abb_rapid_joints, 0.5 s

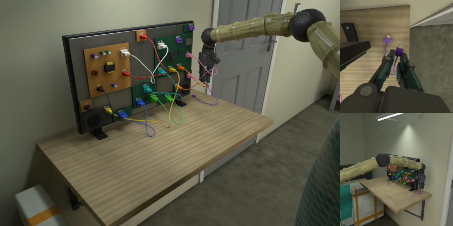R joints 119 24 27 53 -38 -69 20, 994 -403 112, 8 -2 -100, -25 -97 0, 16. Torso joints 550. Camera 14 575 589, 71 -54 -45, -60 -80 1
MoveAbsJ [118.9,24.0,27.1,53.0,-38.3,-68.9,19.9], vmax, fine, tool0;
g_MoveTo 15.6;
Set_torso [550.1];

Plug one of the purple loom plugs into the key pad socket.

MoveAbsJ [124.0,22.8,29.5,46.0,-37.5,-81.0,10.0], vmax, fine, tool0;
g_MoveTo 0.1;
